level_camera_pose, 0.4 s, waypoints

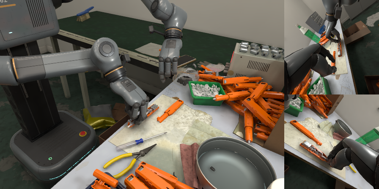R -11 410 457, 1 100 -6, 78 -4 -62, 0, tips 17 38 123, 24 51 123, 6 56 125, -13 42 57. L 95 352 614, 8 99 -12, 25 10 96, 4, tips 17 -32 124, 25 -61 124, 6 -44 75, -13 -40 67. Camera 1192, 1 57 82, 100 -2 0
R497603364501600494578496438000t500500500i500500500m500500500r500500500 L524588404508599488525510596004t500500500i500500500m500500500r500500500

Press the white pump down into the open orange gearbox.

R497604364501600494578496438000t501506498m500494497r500499500 Lt500499500m500500499
